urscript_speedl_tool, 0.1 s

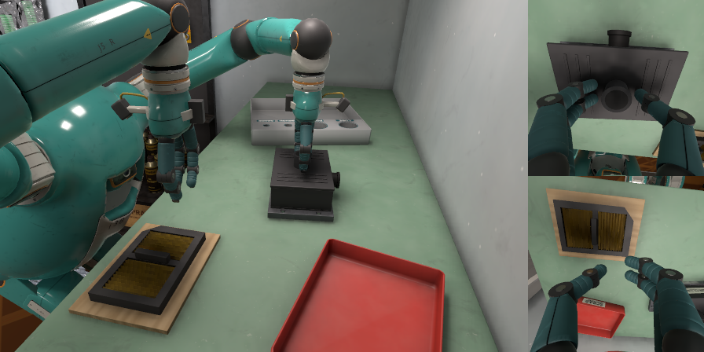R -126 265 466, 1 100 0, 8 0 100, 25, tips 0 -22 146, 12 20 147, -12 20 147. L 87 312 669, 0 100 0, -8 0 -100, 52, tips 0 35 145, 12 -33 146, -12 -33 146. Base. Camera 402, 1 47 88, 100 -1 0

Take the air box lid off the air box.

speedl(in_tool([0.000, 0.000, 0.000, 0.00, 0.00, 0.00]), a=5) # right
rq_move(204) # right
set_thumb([0.000, 0.000, 0.000]) # right
set_index([0.000, 0.000, 0.000]) # right
set_middle([0.000, 0.000, 0.000]) # right
speedl(in_tool([0.001, -0.001, 0.008, 0.00, 0.00, 0.00]), a=5) # left
rq_move(150) # left
set_thumb([0.000, 0.000, 0.000]) # left
set_index([0.000, 0.000, 0.000]) # left
set_middle([0.000, 0.000, 0.000]) # left
set_base([0.000, 0.000, 0.00])
